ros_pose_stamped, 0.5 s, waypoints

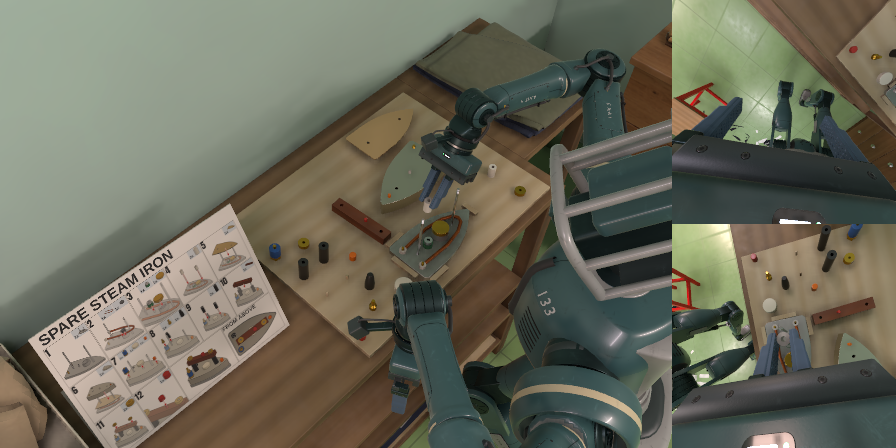R 357 -238 187, 23 44 -87, 89 -46 1, 17. L 299 186 266, 0 0 -100, 0 -100 0, 110. Base. Camera 245 739 1361, 18 -58 -79, -95 -31 0
right_pose: {position: {x: 0.3572, y: -0.2383, z: 0.1866}, orientation: {x: -0.824, y: -0.505, z: -0.219, w: 0.131}}
right_gripper: {position: 0.0167}
left_pose: {position: {x: 0.2995, y: 0.1865, z: 0.2656}, orientation: {x: -1.000, y: -0.001, z: 0.000, w: 0.000}}
left_gripper: {position: 0.1100}
base: {forward: 0.0000, left: 0.0000, turn_left: 0.000}

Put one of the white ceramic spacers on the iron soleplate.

right_pose: {position: {x: 0.3615, y: -0.2191, z: 0.1725}, orientation: {x: -0.822, y: -0.507, z: -0.220, w: 0.136}}
right_gripper: {position: 0.0124}
